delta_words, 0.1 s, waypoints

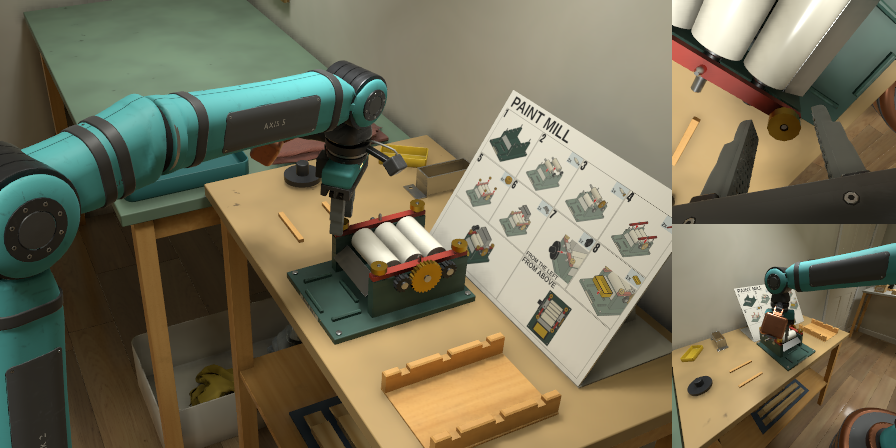R 14 732 1136, -6 100 4, -29 2 -96, 45. Camera 844, 0 55 84, 100 -1 0

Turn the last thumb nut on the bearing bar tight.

R up 1 tipnear 1 ccw 44 tipright 4
